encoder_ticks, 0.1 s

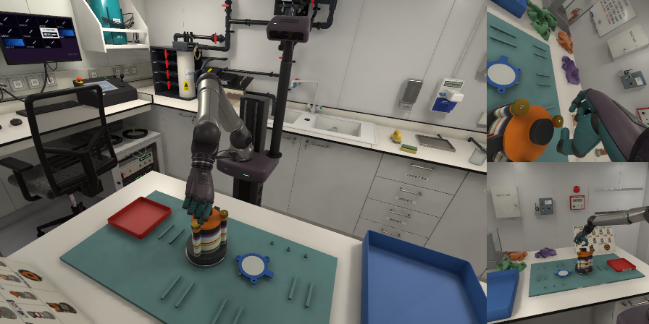R joints 18 36 49 77 -39 39 -12, 670 158 202, 23 -24 -94, 72 69 0, 20, tips 17 22 107, 17 71 108, 6 44 74, -10 40 66, -21 39 59. Torso joints 695. Base. Camera 1087 473 661, -81 -35 -47, -43 90 6
2248,2459,2610,2930,1604,2487,1909,20,17,22,107,17,71,108,6,44,74,-10,40,66,-21,39,59,695,0,0,2048

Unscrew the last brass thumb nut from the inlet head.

2220,2461,2566,2936,1575,2466,1970,21,17,22,106,17,72,108,6,44,73,-10,40,66,-21,39,59,696,0,0,2048
